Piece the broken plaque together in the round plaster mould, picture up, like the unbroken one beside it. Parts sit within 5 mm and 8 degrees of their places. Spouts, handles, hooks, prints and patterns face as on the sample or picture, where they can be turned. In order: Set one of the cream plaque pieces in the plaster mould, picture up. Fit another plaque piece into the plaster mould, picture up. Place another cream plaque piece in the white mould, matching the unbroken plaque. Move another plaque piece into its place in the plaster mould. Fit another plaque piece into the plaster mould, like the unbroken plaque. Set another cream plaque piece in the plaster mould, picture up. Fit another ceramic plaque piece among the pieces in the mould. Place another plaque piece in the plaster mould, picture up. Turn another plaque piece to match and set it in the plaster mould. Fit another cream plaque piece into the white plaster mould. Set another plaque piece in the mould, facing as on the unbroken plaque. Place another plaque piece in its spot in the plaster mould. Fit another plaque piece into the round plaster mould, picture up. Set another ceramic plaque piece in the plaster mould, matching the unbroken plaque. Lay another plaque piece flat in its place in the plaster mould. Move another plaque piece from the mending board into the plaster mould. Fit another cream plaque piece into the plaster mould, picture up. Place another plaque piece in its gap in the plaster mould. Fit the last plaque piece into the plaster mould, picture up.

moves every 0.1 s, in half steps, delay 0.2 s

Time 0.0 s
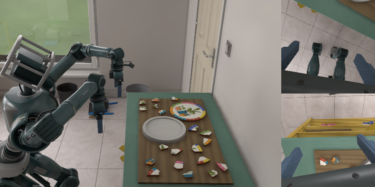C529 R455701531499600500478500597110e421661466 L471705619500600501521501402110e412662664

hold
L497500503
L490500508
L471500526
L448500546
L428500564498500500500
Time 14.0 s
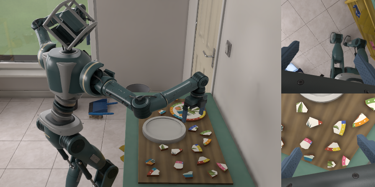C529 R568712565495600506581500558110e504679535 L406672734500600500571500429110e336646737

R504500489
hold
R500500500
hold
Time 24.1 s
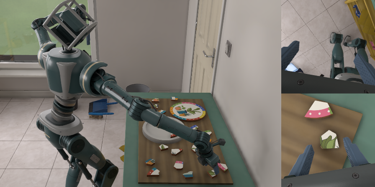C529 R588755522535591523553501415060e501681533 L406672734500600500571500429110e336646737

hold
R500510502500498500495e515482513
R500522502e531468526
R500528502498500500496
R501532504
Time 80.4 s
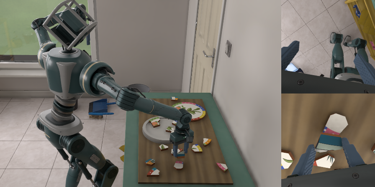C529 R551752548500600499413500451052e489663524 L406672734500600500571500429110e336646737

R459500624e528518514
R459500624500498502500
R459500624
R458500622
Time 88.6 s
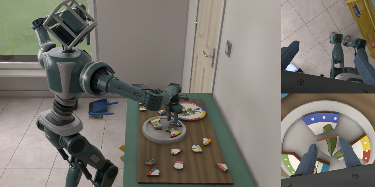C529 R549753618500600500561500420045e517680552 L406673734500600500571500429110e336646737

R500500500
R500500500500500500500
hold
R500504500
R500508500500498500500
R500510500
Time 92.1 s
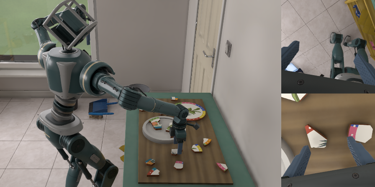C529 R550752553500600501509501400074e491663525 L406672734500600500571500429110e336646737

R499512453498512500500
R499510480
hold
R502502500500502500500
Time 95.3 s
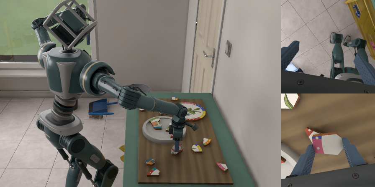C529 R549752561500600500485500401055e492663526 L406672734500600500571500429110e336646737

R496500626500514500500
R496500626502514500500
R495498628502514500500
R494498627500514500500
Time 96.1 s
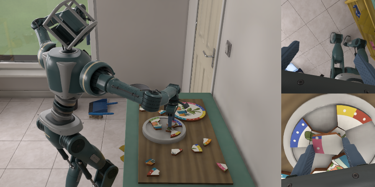C529 R547752617499600500465500406055e516680550 L406672734500600500571500429110e336646737

R498510535e511510528
R498508511
hold
hold
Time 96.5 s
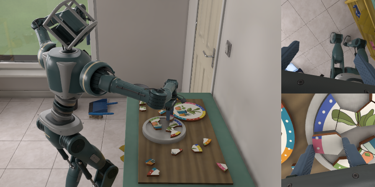C529 R546753632499600500460500408055e522684562 L406672734500600500571500429110e336646737

hold
R500500500
R500504500500502500500
R500508500
R500510498
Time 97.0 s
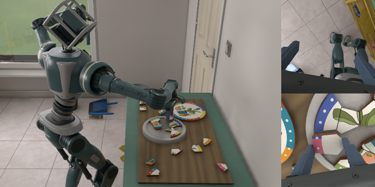C529 R546754632500600500460500408055e522685562 L406672734500600500571500429110e336646737

R500510498
R500512500
R500512502
R500510500
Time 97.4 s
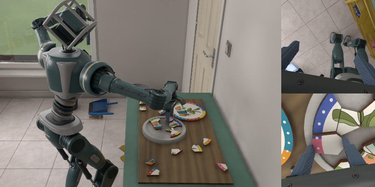C529 R546756632500600500459500409055e522685563 L406672734500600500571500429110e336646737

R500510500
hold
hold
hold
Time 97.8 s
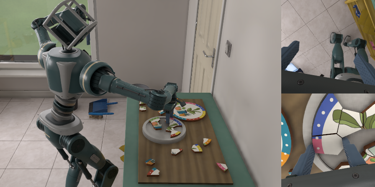C529 R546759632499600500459500409055e522686563 L406672734500600500571500429110e336646737

R500502500500500500510
R500502500500500500506
hold
hold
R500494500
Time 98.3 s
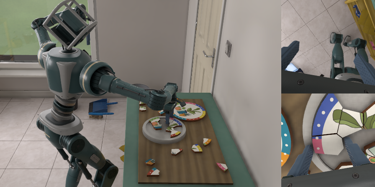C529 R546759632499600500459500409065e522686563 L406672734500600500571500429110e336646737

R500482500
R501470506500500498504
R503460514499498496500
R508466535498494492500
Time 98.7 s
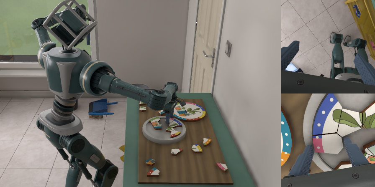C529 R546757632499600500459500409061e522686563 L406672734500600500571500429110e336646737

R517482566495488487500
R525496593492484481500
R529500608490482476500
R531500616492480473500
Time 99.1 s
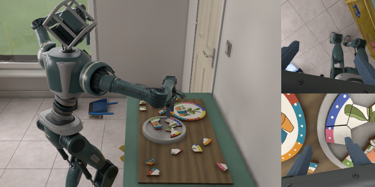C529 R548750640506600498464500407065e524686570 L406672734500600500571500429110e336646737

R532500620494480473500e503504618
R531500618496480472500e494498614
R532498620496478472500
R531498618498478472500
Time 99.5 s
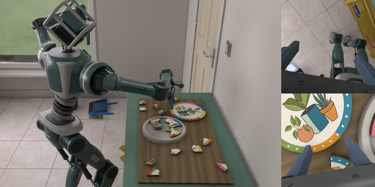C529 R555751665524597494477500403065e527689595 L406673734500600500571500429110e336646737

R531500618500480471500
R532502612498480474500
R528506602500480475500
R522510577502486481500
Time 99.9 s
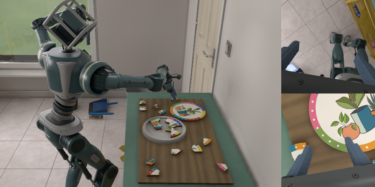C529 R562751691544590497493500400065e521689620 L406672734500600500571500429110e336646737

R514514544501492487500
R507514521
hold
hold
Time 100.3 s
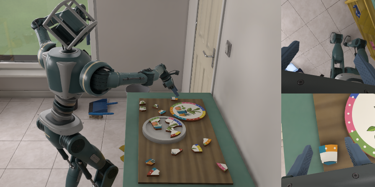C529 R566752708556583502503500400065e510691638 L406672734500600500571500429110e336646737

R502502500
hold
R500500500
R500508500500500500495
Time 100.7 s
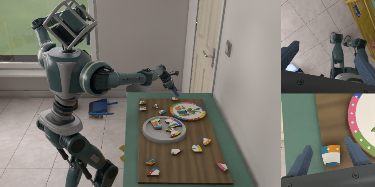C529 R567754709557582502503500400065e509691639 L406672734500600500571500429110e336646737

R504522499
R504534499500500500497
R502536500
R500528500500500500497
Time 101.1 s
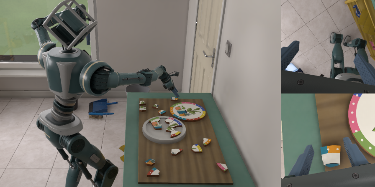C529 R567756709557582502503500400060e508692640 L406672734500600500571500429110e336646737

R500518500
R500508502
R500504500
hold
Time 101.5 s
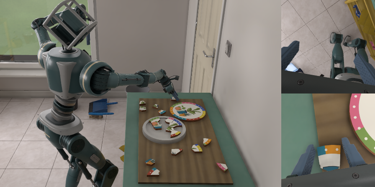C529 R567762709557582502503500400054e504695643 L406672734500600500571500429110e336646737

R502500500500500500487
hold
hold
hold
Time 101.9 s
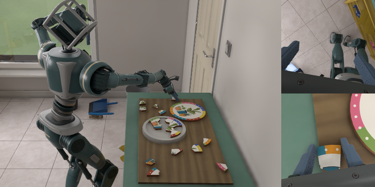C529 R567763709557582502503500400047e503696643 L406672734500600500571500429110e336646737

R500500500500500500493
hold
R500500500500500500504
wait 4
R500488500
R500472500
R499452494500496500500
R493440487500488500500
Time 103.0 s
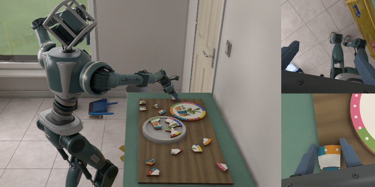C529 R567762709557582502503500400046e504695643 L406672734500600500571500429110e336646737

R488454474500474500500
R479480462500462500500
R475492452500454500500
R470496439499442502500
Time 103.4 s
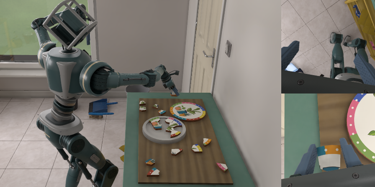C529 R566751706557582508514500401046e515690631 L406672734500600500571500429110e336646737

R460500425499426502500
R453504412500414502500
R450504409500410500500
R452502415498416500500e496466378
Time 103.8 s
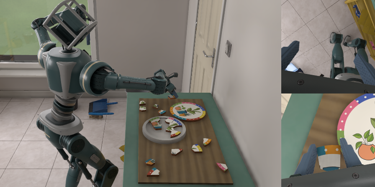C529 R559750693548582531555500416046e526687602 L406673734500600500571500429110e336646737

R459502427498426500500e491464406
R465500438500434502500
R467502438500438502500
R469500437500438500500
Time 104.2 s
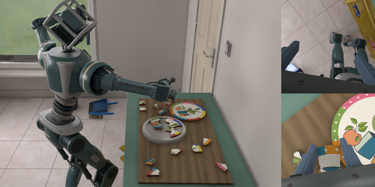C529 R549750675521582553593500464046e526681575 L406672734500600500571500429110e336646737

R467500438500438500500
R466502434500434500500
R460502425500424500500e484512467
R456500416500414500500e485514473
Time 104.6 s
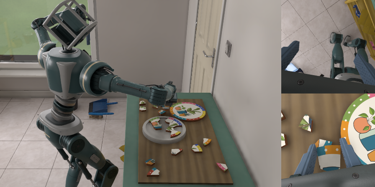C529 R542750661494582557600500510046e522680562 L406672734500600500571500429110e336646737

R450500409498408500500e493504485
R449500405498404500500
R449502405500404500500
R449502403500402500500
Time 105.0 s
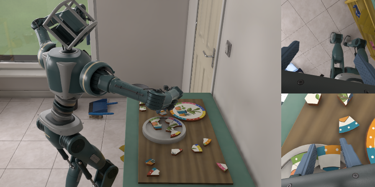C529 R532750643462582543575500566046e519681556 L406672734500600500571500429110e336646737

R449500403498402500500
R449500405498406500500
R455504414498412499500
R463508427498424499500
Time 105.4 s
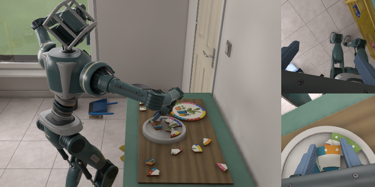C529 R521750622443582508512499599046e519681555 L406672734500600500571500429110e336646737

R477512452498450500500
R488512474498476500500
R496508491500490500500
hold
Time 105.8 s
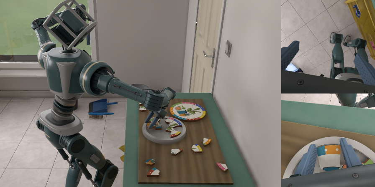C529 R513751606447582477459499591046e517681553 L406672734500600500571500429110e336646737

hold
hold
R500502500
R501506498
R501508498
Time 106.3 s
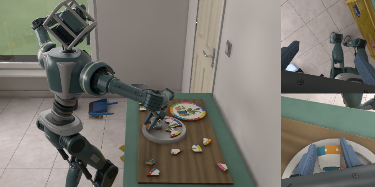C529 R512752605448582475455499589046e517681552 L406672734500600500571500429110e336646737

R500510500
R500510500
R500508500
R500508500
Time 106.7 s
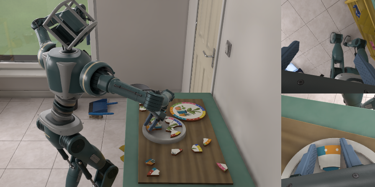C529 R512754605448582475455499589046e518682553 L406672734500600500571500429110e336646737

R500510500
R500510500
R500508500
R500506500
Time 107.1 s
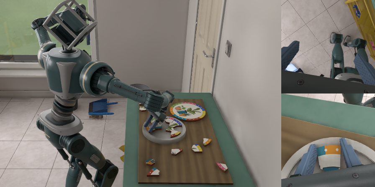C529 R512756605448582475455499589046e518682553 L406672734500600500571500429110e336646737

hold
R498502499
hold
R500500500
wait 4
R500500500500500500510
R500500500500500500505
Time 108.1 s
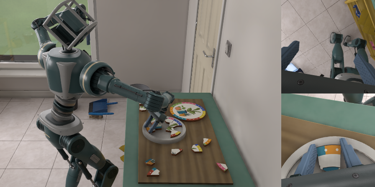C529 R513757605448582475455499589046e518683554 L406672734500600500571500429110e336646737

hold
hold
R500496500
R498486499
